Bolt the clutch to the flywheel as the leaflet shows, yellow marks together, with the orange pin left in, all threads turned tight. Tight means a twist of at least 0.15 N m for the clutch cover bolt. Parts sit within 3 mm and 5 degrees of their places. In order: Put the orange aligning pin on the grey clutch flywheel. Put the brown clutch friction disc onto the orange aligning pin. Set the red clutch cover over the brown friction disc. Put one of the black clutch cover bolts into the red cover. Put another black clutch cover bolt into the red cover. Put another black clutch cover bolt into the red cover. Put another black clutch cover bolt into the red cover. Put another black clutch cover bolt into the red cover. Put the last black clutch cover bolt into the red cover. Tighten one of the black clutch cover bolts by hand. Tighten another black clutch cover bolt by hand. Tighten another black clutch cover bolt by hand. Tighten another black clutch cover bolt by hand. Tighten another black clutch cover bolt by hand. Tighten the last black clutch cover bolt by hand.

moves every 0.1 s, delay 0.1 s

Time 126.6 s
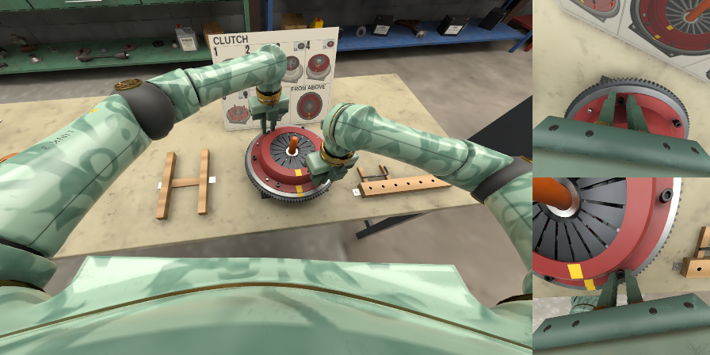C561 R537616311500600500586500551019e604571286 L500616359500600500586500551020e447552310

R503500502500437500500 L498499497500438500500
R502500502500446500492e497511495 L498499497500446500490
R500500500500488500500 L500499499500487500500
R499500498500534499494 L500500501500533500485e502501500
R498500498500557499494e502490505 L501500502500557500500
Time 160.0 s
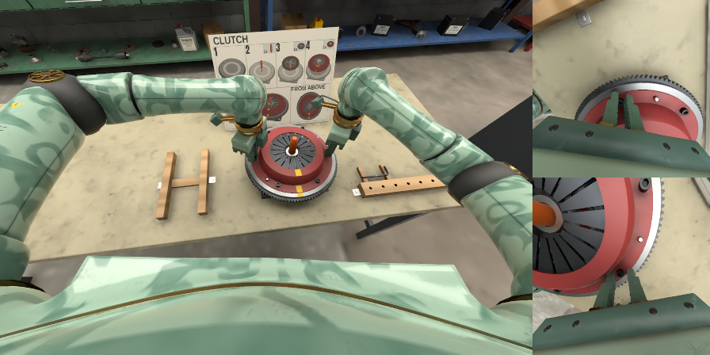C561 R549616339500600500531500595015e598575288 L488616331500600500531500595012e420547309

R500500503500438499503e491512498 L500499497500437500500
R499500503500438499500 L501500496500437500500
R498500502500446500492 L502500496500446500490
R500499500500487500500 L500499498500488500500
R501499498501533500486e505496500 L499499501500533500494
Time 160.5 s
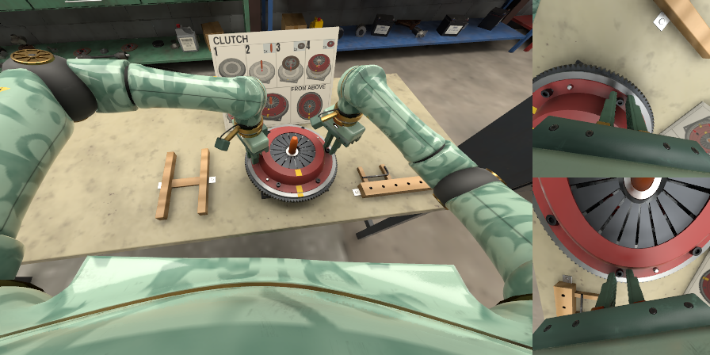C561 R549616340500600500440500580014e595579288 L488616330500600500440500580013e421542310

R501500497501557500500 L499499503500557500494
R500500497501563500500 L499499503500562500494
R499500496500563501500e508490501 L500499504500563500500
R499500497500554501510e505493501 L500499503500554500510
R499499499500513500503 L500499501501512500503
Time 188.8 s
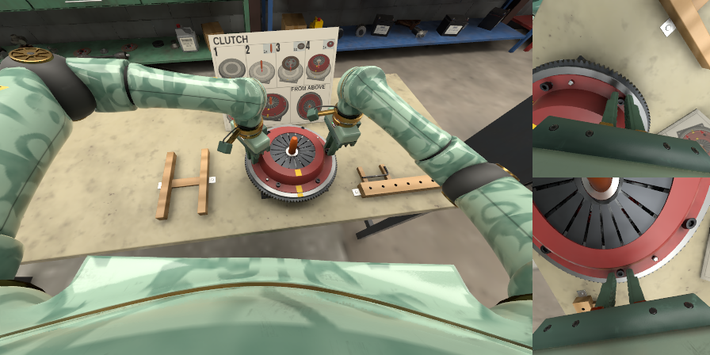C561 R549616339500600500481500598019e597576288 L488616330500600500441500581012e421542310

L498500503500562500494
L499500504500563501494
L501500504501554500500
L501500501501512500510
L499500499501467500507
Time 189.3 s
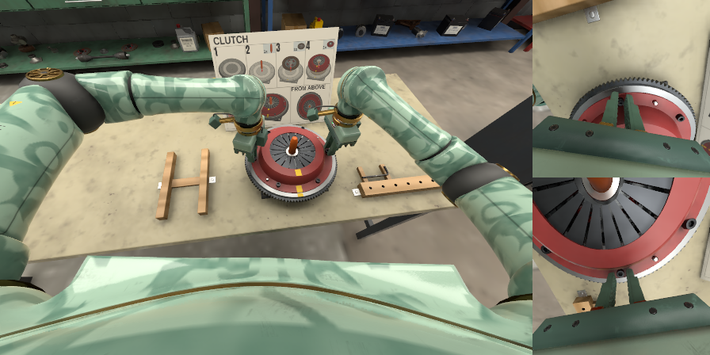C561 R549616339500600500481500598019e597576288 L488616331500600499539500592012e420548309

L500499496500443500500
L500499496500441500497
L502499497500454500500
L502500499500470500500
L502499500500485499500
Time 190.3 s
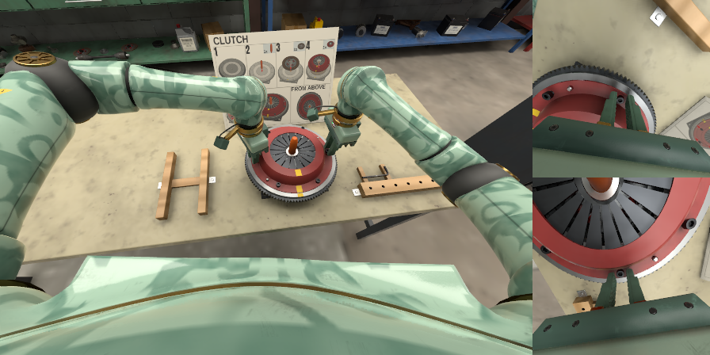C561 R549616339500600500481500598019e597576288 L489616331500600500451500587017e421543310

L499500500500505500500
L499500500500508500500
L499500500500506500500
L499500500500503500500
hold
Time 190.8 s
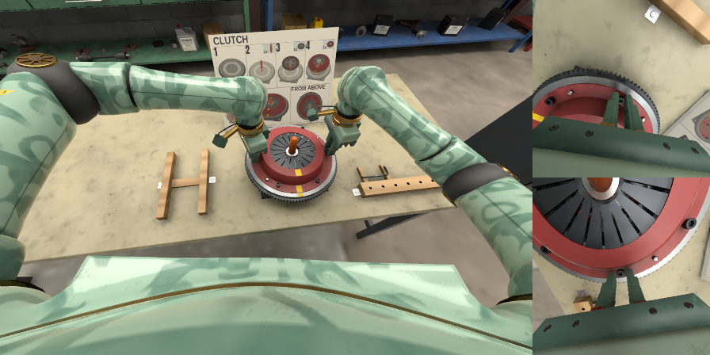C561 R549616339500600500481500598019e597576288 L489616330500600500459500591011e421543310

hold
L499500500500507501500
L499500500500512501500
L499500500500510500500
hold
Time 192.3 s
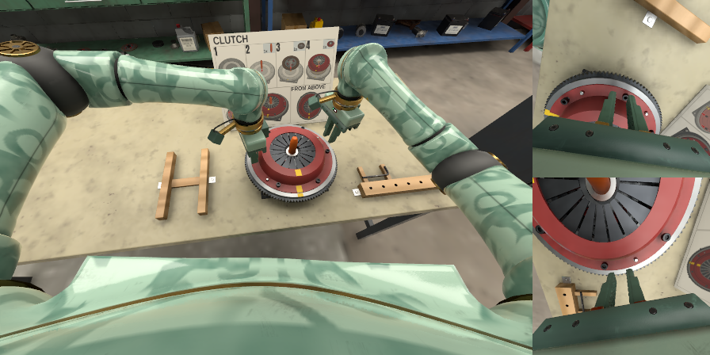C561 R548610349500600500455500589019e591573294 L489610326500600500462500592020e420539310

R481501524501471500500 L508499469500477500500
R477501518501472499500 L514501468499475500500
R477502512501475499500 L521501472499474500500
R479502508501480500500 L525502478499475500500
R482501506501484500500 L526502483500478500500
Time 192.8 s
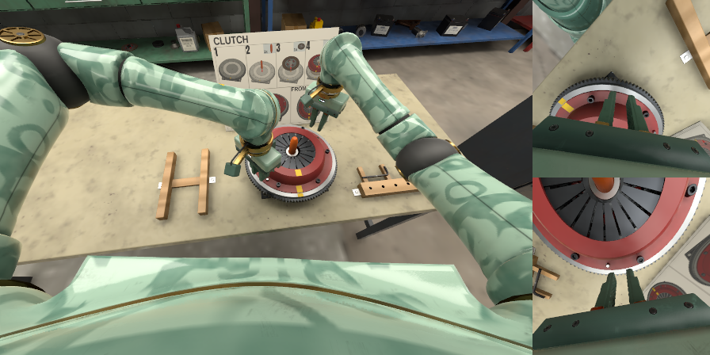C561 R539611360500600499418501557019e575572300 L495611312500600500427500569020e425536311

R486501505501488500500 L524502487500481500500
R490501503501491500500 L520501490500485500500
R494500501 L515501493500489499500
L511501495500492499500
L506500497
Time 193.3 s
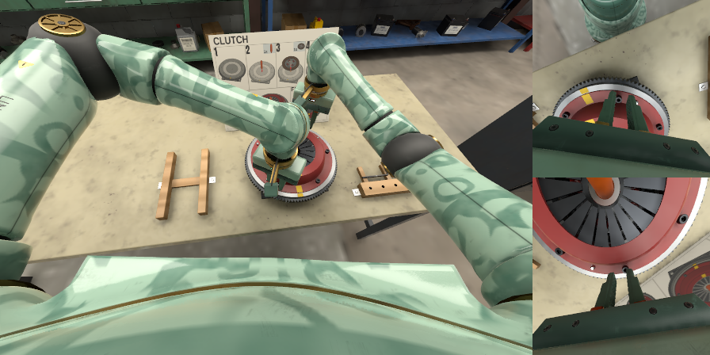C561 R532612362500600500408500539019e568571302 L506612305500600500410500543020e438534312

R500500500
hold
hold
hold
R498501501500497500500 L498502501500495500500
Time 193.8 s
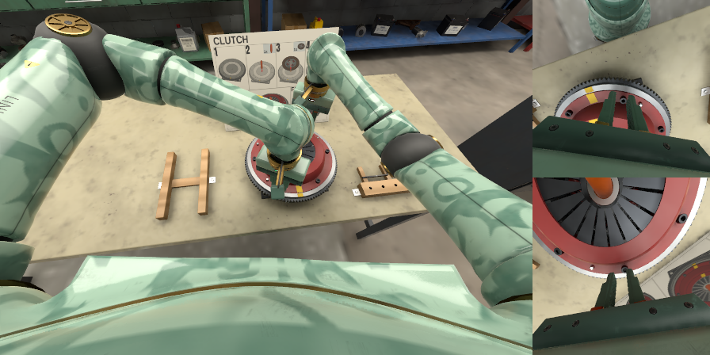C561 R532612362500600500408500539019e568571302 L508612305500600500408500540020e439534312

R497503503500494500500 L497503503500491500500
R496504504500492500500 L497506503500488500500
R496504503500491500500 L499507501500486500500
R498505502500490500500 L500507500500488500500
R499506501501490500500 L501505499500491500500
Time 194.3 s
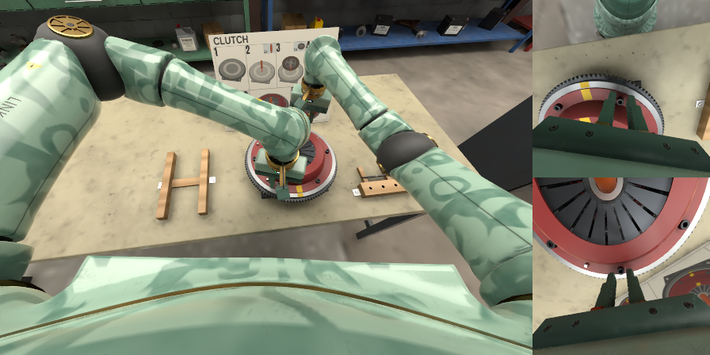C561 R531614364500600500403500526019e565571302 L507615306500600500402500520020e439534313

R499506500501491500500
R500504499500493500500 L500500500
R500502499500496500500
hold
L500500499
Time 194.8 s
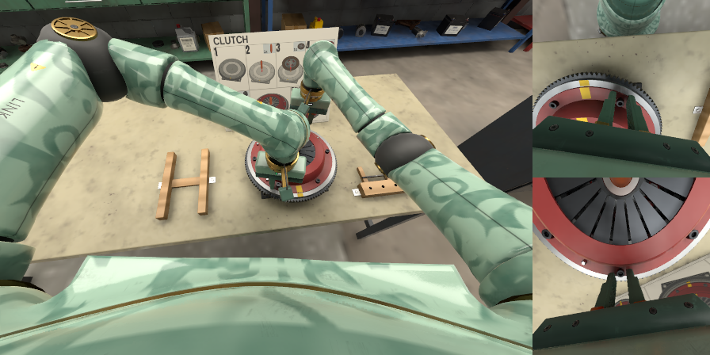C561 R530616364500600500401500515019e565572302 L507616306500600500401500516020e439535312

hold
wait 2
R498500499500476500500 L502499500500476500497
R497500499500461499491 L503499500500460500490
R499499500500490500500 L501499500500490500500
R502499500500534500487 L498499499500533500494e492511501
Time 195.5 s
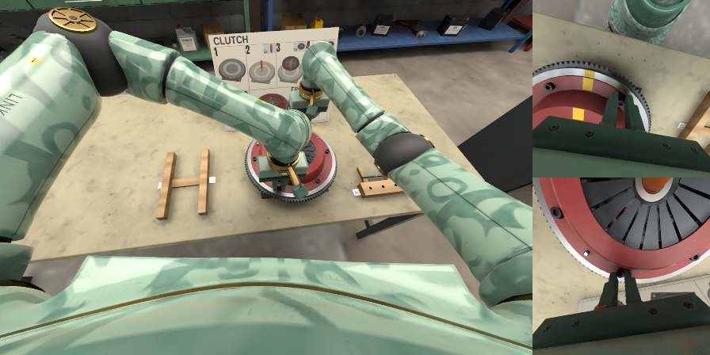C561 R530616364500600500401500484013e565572302 L507616306499600500401499484013e441532312

R503499499500557500500 L497499500500557500494
R504499499500562500500e500504498 L496499500500562500494
R503499498501563500500 L497499501500563500500
R503499498500555500510 L497499501500554500510
R501499499500513500503 L499499500500512500503
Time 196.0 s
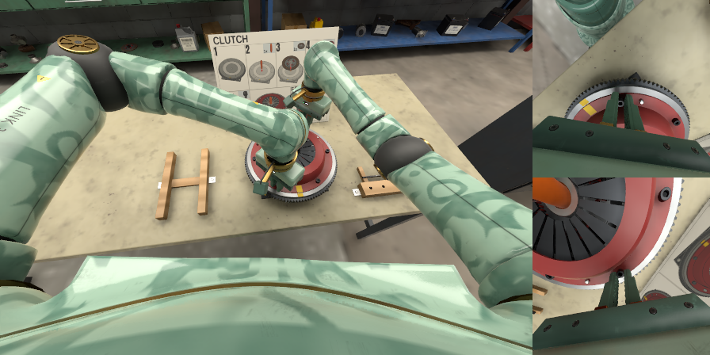C561 R531616363500600500433500575012e565573301 L506615306500600500434500575012e437539312

R499499501500467500500 L501499498500466500508
R497499501500443500500 L503500497500443500500
R496499501500438500503 L504500498500439500500
R496500500500438500500 L503499499500438500500e507487500
R497500500501446500493 L503499499500446500490
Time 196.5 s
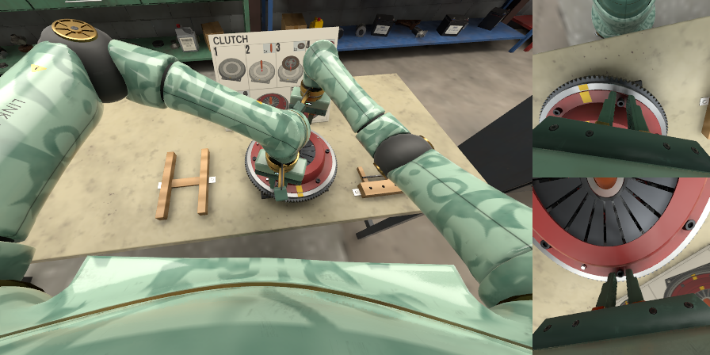C561 R530616364500600500401500517018e565572302 L507616306500600500402500518020e439535312

R499499500501487500500 L500500499500487500500
R502499500500533500488 L498500500500533500488
R503499499500558500500 L497500500500557500500
R504499498500563500500 L497500501500562500500
R503499498500562501500 L497500502500562500500
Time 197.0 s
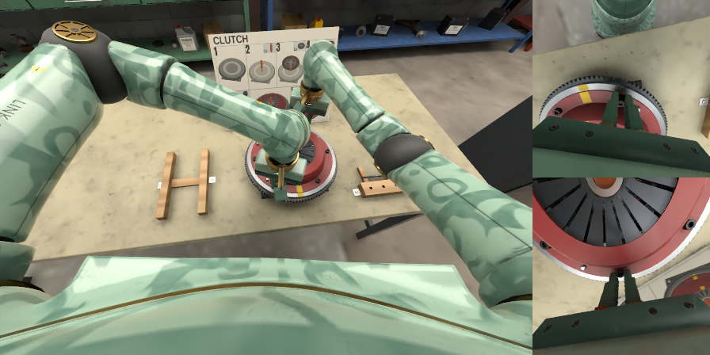C561 R531616364500600500413500550012e566572301 L507615306500600500413500549012e438537312

R502499497500553501510 L498500502500554500510
R500499499500512500503 L499500500500513500503
R499499501500467499506 L501500498500467500500
R498499502500443499500 L503499497500443500500e508488500
R497499501500438500500 L504499498500438500503
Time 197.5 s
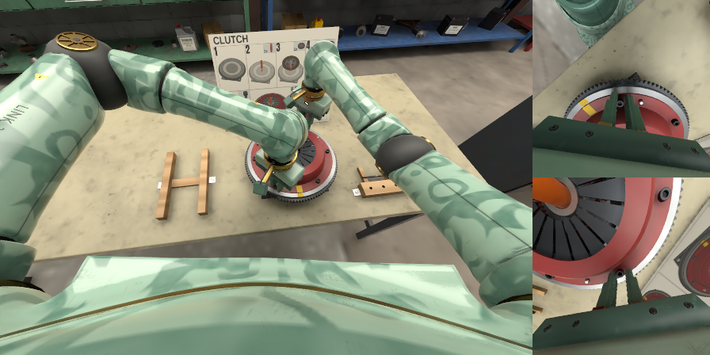C561 R531616364500600500413500549019e565572302 L507616306500600500413500549015e438537312

R496500500500438500500 L504499499500437500500
R496500499500446500491 L503500499500446500492
R499499500500488500500 L500499500500488500500
R502499500500533500485 L497499500500533500484
R503499499501557500500 L497499500500557499500
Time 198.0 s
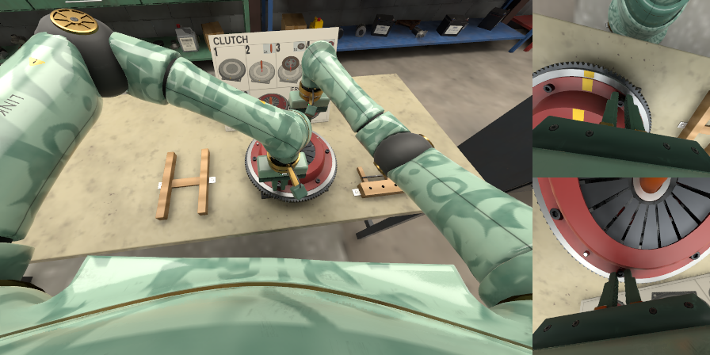C561 R530616364500600500400500497012e565571302 L507616306499600500400499496012e441533312

R504499498501562500500e502506497 L497499501500562500500
R503499498500563501500 L497499502500563500500
R502499498500554501510 L497499502500554500510e492516499
R500499499500512500503 L499499500500512500503
R499499501500467499503 L501499498500467500503
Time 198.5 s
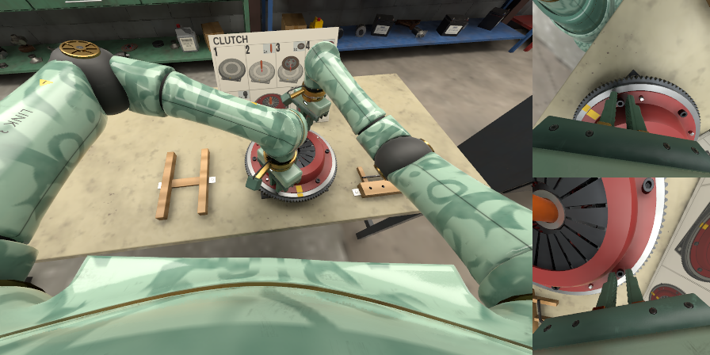C561 R531616364500600500443500582018e565573301 L506616307500600500443500582022e436541312

R497500501500443499500 L503500497500443500500
R497499501500438500500 L504499498500438500500
R497499500500438500500 L503499499500438500500
R497500500500447500491 L503499499500446500491e508489500
R499500500500488500500 L501500499500488500500
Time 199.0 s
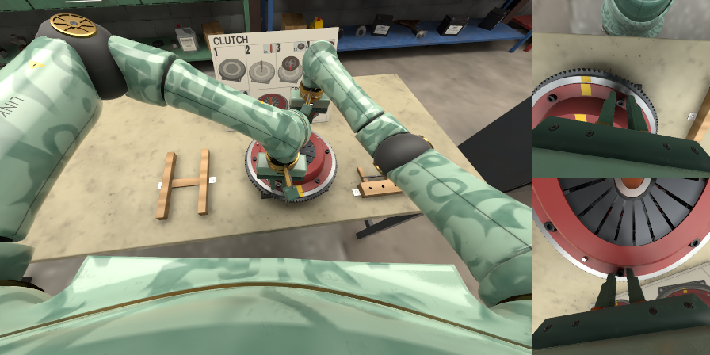C561 R530616364500600500401500488012e564572302 L507616306500600500401500487012e441533312

R502500500500533500488 L498500500500533500488
R503500499501557501500 L497500500500558500500
R504500498501562501500 L497500501500562500500
R503500498500563501500 L497500502500563500500
R502500497499554500510 L498500502500554500510
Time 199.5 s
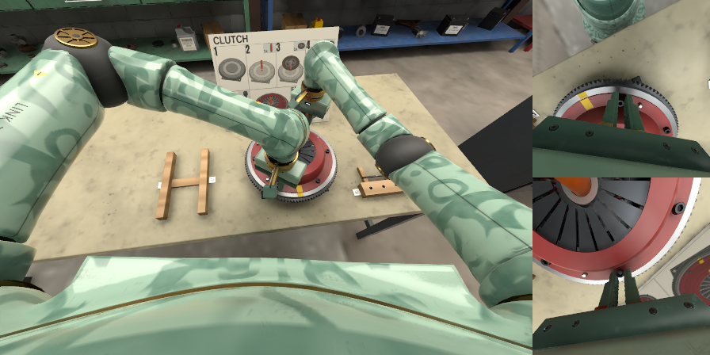C561 R531616364500600500426500567012e566572301 L506615306500600500426500567012e437539312

R501500499500513500503 L499500500500512500503
R499499501500467500503 L501500498500466500500
R498499502500443499500 L503499497500443500500e507488500
R497499501500438499500 L504499498500439500503
R496499500500438500500 L503499499500438500500
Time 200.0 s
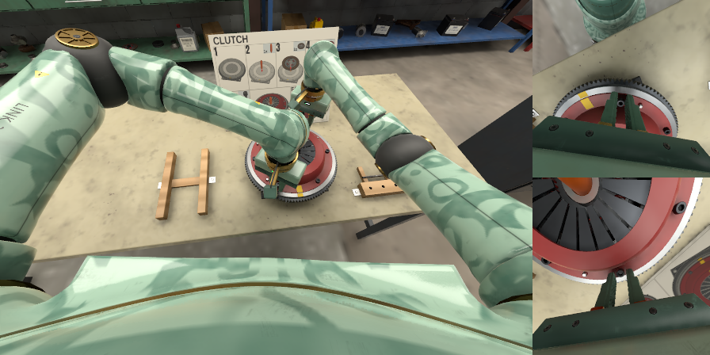C561 R531616364500600500404500528019e565572302 L507616306500600500404500528018e439536313

R496500500500446500491 L503500499500446500492
R499500500500487500500 L501499500500487500500
R502500499500532500488 L498499500500533500482
R503500499500557501500 L497499500500557499500
R503499498500562501500e501506498 L497499501500562500500
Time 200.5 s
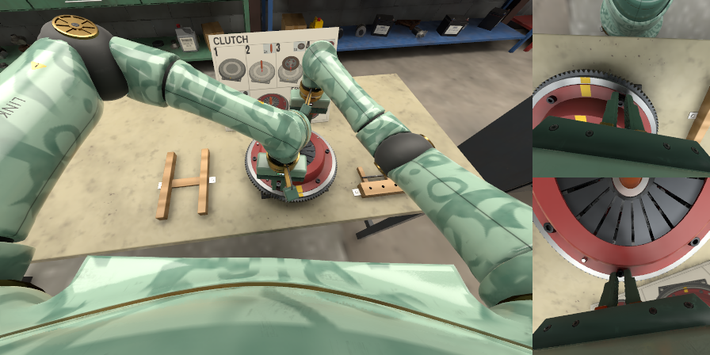C561 R530616364500600500402500518012e565571302 L507616306500600500402500518012e440534312

R503499497500562500500 L497499502500562500500
R502499497500553500510 L498499502500553500510
R500499499500512500503 L499499501501512500503
R499499501500467500508 L501499498500467500500e503495500
R497499501500443499500 L503500497500443500500
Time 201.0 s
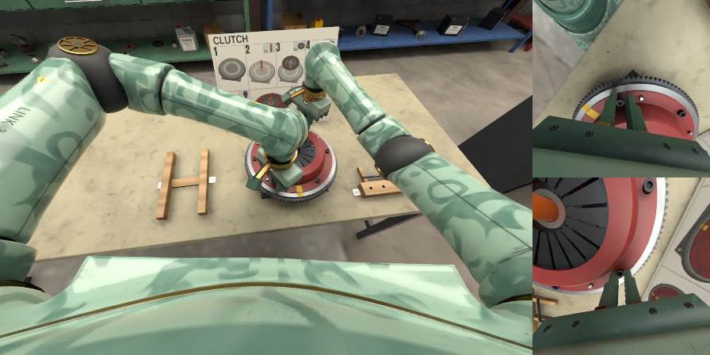C561 R531616363500600500433500574012e566573301 L506615306500600500433500574015e437540312

R497499501500438499506 L504500498500438500503
R496499500500437500500 L504500498500438500500
R497499500500446500490 L503499499500446499492
R499500499500487500500 L500499500500487500500
R502500500500533500480 L498499500500533500488
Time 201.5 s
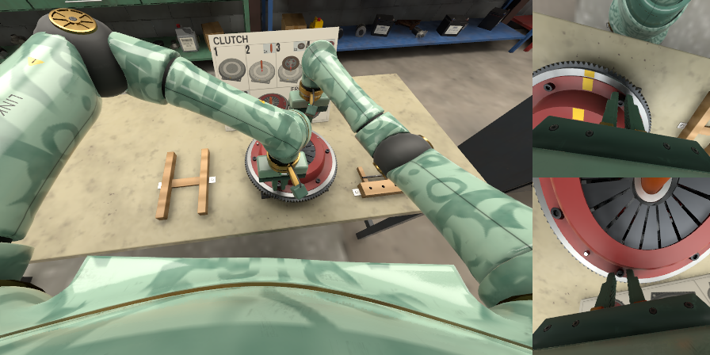C561 R530616364500600500401500484020e565572302 L508616306500600500401500484012e441533312

R504500499500557501500 L497499500500557500500
R504500498500562500500 L497499501500562500500e489519500
R503500498500563500500 L497499502500563500500
R502500498500554500503 L497499502500554500510
R501500499500513500500 L499499500500512500503
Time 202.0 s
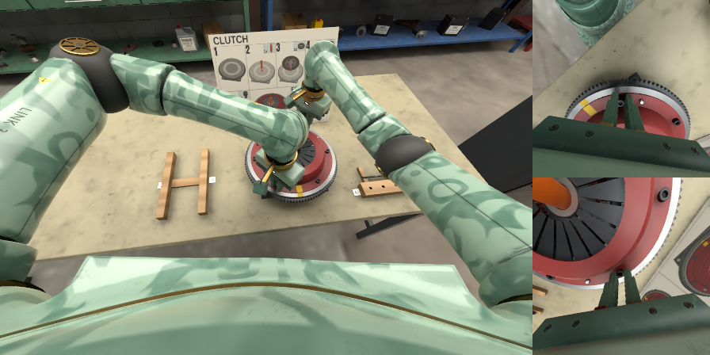C561 R531616363500600500440500580015e566573301 L506616307500600500440500580020e436541312

R499500501500467500504 L501499498500466500500
R498499502500443499500 L503500497500443500500
R497499501501442499500 L504500498500442500505
R497499500501462500500 L502500499500462500500
L500499499
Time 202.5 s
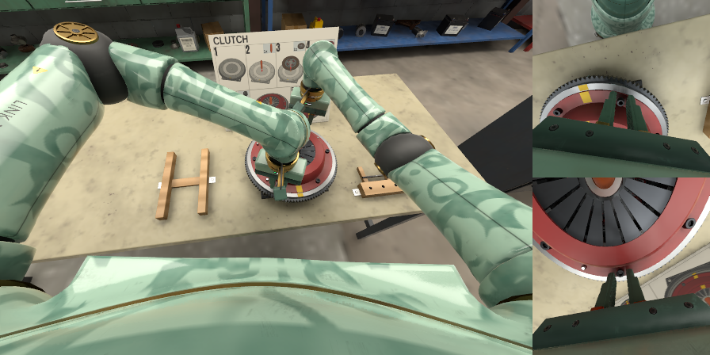C561 R531616364500600500403500523019e565572302 L507616306500600500403500523020e439536313

hold
hold
hold
hold
R499500500499475500500 L502500499500475500497
R498500500499458500491 L503500499500458500490e505492500
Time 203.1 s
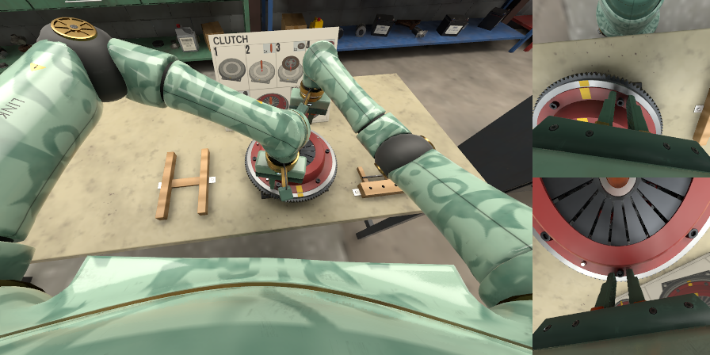C561 R530616364500600501402500518019e565572302 L507615306500600500402500518020e439535312

R499499499500489500500 L501499500500489500500
R502499499501534500494 L498499500500534500494
R503499499500557500494 L497499500500557500494
R503499498500562500494e499503498 L497499501500562500494
R503499497500562500500 L497499502500562500500
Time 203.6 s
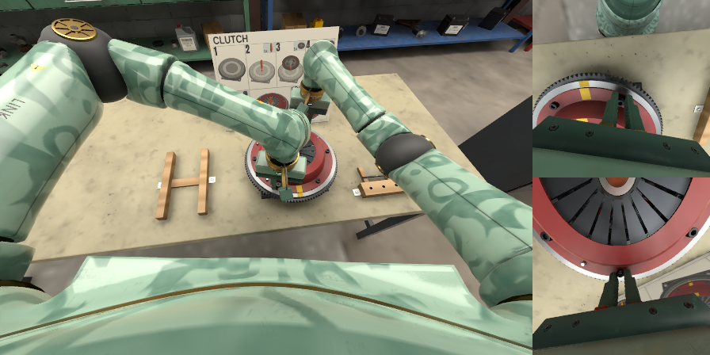C561 R531616364500600500408500539012e565572301 L507615306499600500408500539012e438537312

R502499497500554500510 L498499502500554500510
R500499499500512500503 L500499500501512500503
R499499501500467500497 L501500498500467500497
R498499501500443500500 L502500497500443500500e506489500
R497499501500438500500 L503499498500439500500
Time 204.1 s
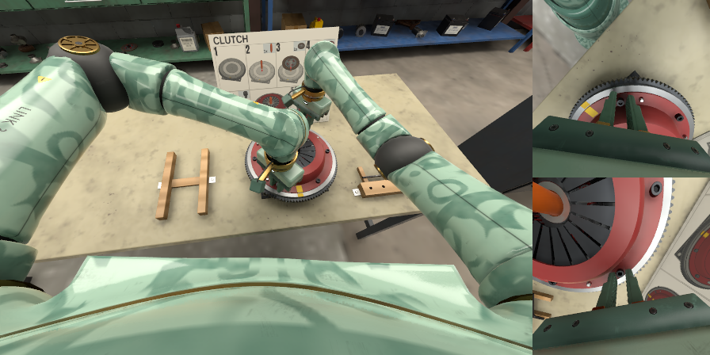C561 R531616364500600500419500559019e565572301 L506615306500600500419500558019e438537312

R496500500500438500500 L504499499500438499500
R496500500500446500491 L504500499500446499491
R499499500500488500500 L501500499500488500500
R502499500500533500488 L499500499500533500487
R503499499501557500500 L497500500500558500500
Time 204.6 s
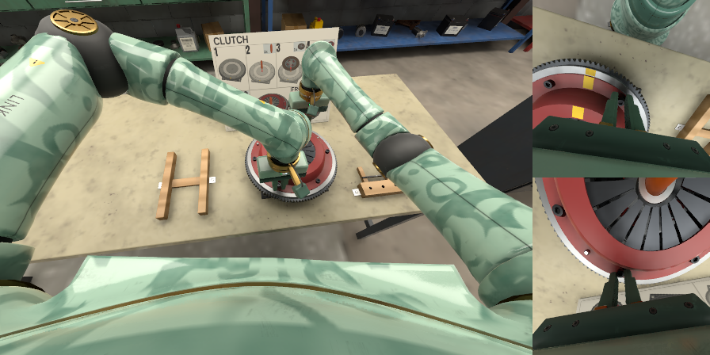C561 R530617364500600499401500489012e564572302 L507616306499600500401499488013e441533312

R504499498501562500500 L497500500500563500500
R503499498500563500500 L497500501500563500500
R503499497500554500510 L497499501500554500510e492517499
R501499499500512500503 L499499500500512500503
R499499501500467500500 L501500498500467500500
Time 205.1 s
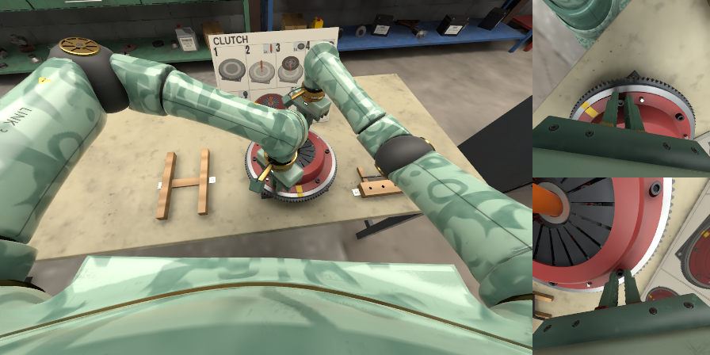C561 R532616363500600500443500582022e566573301 L506616307500600500443500582018e436541312

R497499502500443500500 L503500498500443500504
R497499501500438500503 L504499498500438500503
R496499500500438500500 L504499499500438500500
R496500499500446500492 L503499499500446499492
R499500499500488500500 L500499499500488499500
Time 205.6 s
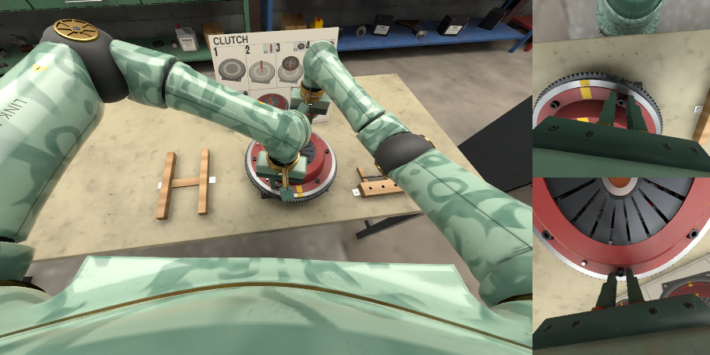C561 R530616364500600500400500506018e565571302 L507616306499600500400499506018e440534312

R502500500500533500482 L499499499500533500494
R503499499500557500500e500505498 L497499500500557500494e490518501
R504499498500562500500 L497499500500562500494
R503499498500562500500 L497499501500563500500
R503499497501554500510 L497499501500555500510
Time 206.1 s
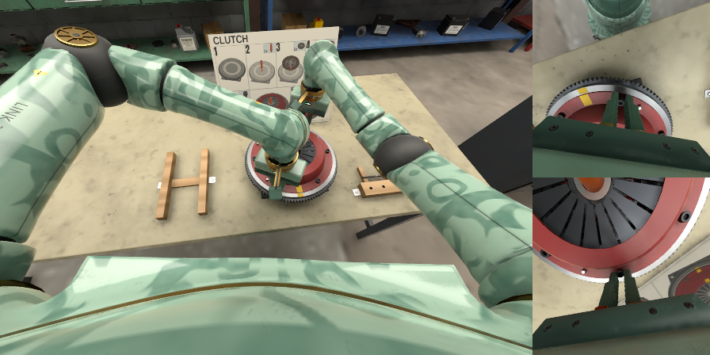C561 R531616363500600499413500549012e565572301 L507615306500600500413500549012e438538312

R501499499500513500503 L499499500500513500503
R499500501500467500500 L501500498500467501497
R497500502500443499500 L503500498500443501500
R497499501500439499503 L504499498500438500503e508487500
R496499500500438500500 L503499499500437499500
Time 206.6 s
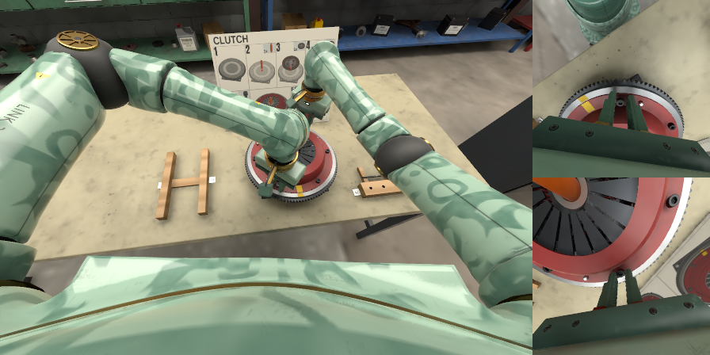C561 R531616364500600500413500549015e565572301 L507616306500600500413500549019e438537312

R496499499500446500492 L503500499500446499492
R499500499500487500500 L501499499500488500500
R502499500500532501494 L499499499500533500494
R503499499500557501494 L497499500500557500494
R503499499501562500494 L497499501500563500494
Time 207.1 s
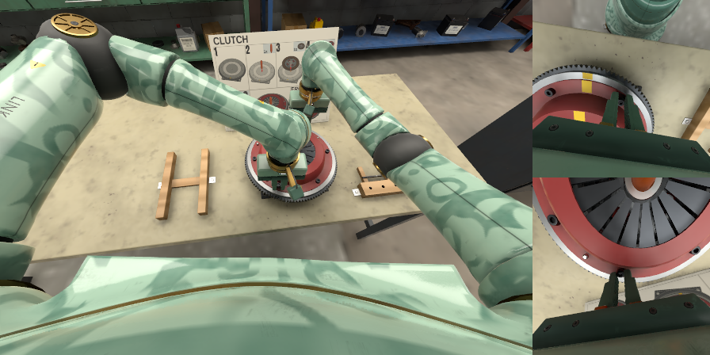C561 R530616364500600499400500507012e565572302 L507616306500600500400500506012e440534312

R503499498501562500500 L497499501500563500500
R503499497500554500510 L498499502500554500510e493516499
R501499499500513500503 L499499500500512500503
R499500501500467500500 L501499498500467500506
R497500502500443500505 L503500497500443500500
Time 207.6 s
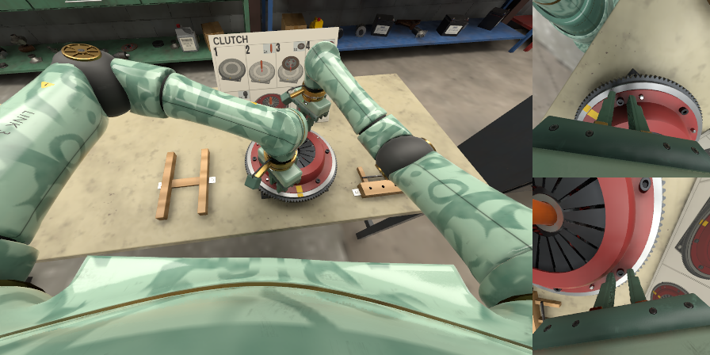C561 R531616363500600500439500579014e566573301 L506616307500600500439500579022e436541312

R497499501500438500504 L504500498500438500496
R496499500500438500500 L503499499500438500500
R496499499500446500491 L503499499500446500492
R499500499500487500500 L501499499500487500500e502500500
R502500499501533500494 L499499499500533500494
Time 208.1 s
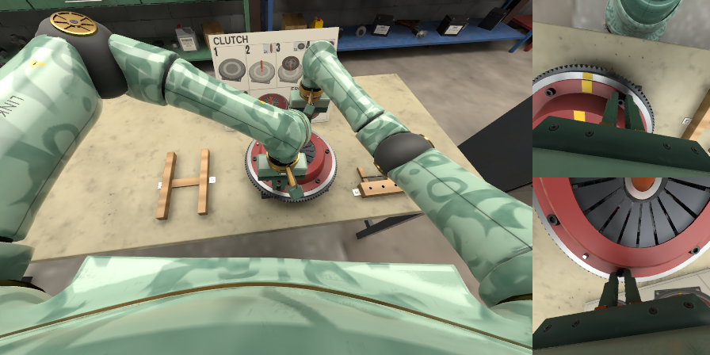C561 R530616364500600499401500488012e565571302 L508616306500600500401500488012e441533312

R503500499501557500494 L497499500500557500494
R503500498500562500494e500504498 L497499500500562500494
R503500497500562501500 L497499501500563500500
R502499497500554500510 L497499502500554500510
R501499499500513500503 L499499500500513500503
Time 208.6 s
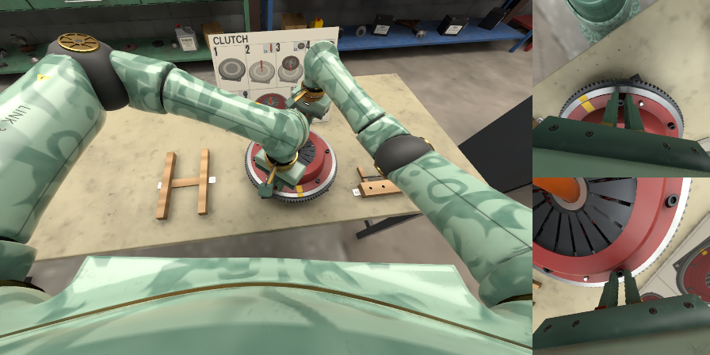C561 R531616363500600500426500567012e566573301 L506615306500600500426500567012e437539312

R499499501500467500500 L501500498500467500500
R497500502500443500500 L503500497500443500504
R497500501500438500503 L504499498500438500503e509487500
R496499500500437500500 L503499499500438500500
R497499500500446500492 L503500499500446499492
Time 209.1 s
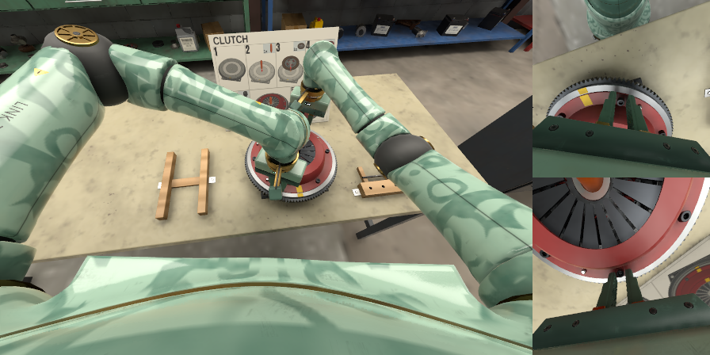C561 R531616364500600500404500529018e565572302 L507616306500600500404500528018e439536312

R499499500500488500500 L501500499500488499500
R502500500501533500494 L499500499499533500494
R503500499501557500494 L497500500500557500494
R503500498500563500494 L497500501500563500494
R503500498500563501500 L497500501500564500500
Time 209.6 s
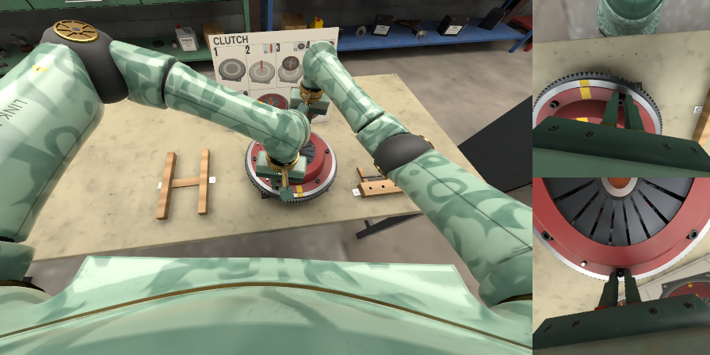C561 R531616364500600500408500539012e565572302 L507616306500600500408500538012e438538313

R502499497500554501510 L497500502500555500510e493516499
R501499499500512500503 L499499500500512500503
R499499501500467499500 L501500498500467500503
R498499502500443499504 L503499498500443500500
R497500501500442500500 L504499498500442500500
